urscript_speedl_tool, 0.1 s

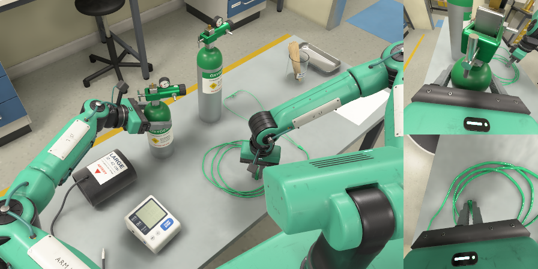R 152 930 672, 0 100 1, -98 0 20, 9. L -140 785 788, 79 44 43, 48 0 -88, 81. Base. Camera 1744, -2 74 67, 100 2 0

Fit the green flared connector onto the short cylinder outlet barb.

speedl(in_tool([0.011, 0.039, -0.070, 0.00, 0.00, 0.70]), a=5) # right
rq_move(255) # right
speedl(in_tool([0.000, 0.000, 0.000, 0.00, 0.00, 0.00]), a=5) # left
rq_move(117) # left
set_base([0.000, 0.000, 0.00])
